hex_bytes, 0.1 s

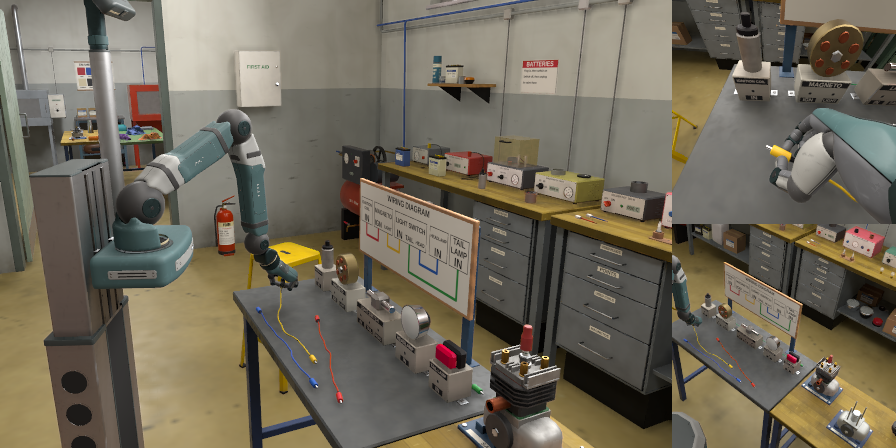R -184 690 1696, -25 83 49, 96 28 2, 0, tips 18 35 105, 19 57 107, 7 44 66. Base. Camera 1521, 0 27 96, 100 0 0

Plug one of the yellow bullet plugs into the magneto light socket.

7D58DE7847F08A99C4FFF7F681C7F08007E67F3800800800800800800
